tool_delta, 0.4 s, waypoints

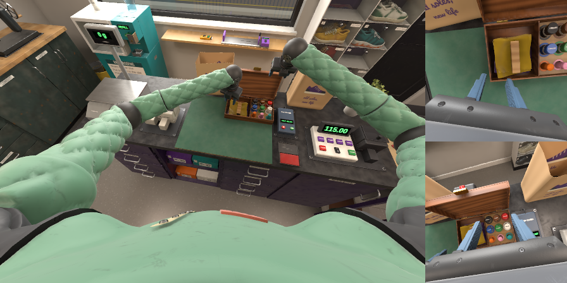R 340 511 724, 10 86 51, 98 0 -18, 65. L 101 660 688, 4 98 21, 87 7 -49, 42. Base. Head 0 58. Camera 1679, 0 85 52, 100 0 0

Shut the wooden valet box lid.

R537467496500496501503 L468479493503513519503
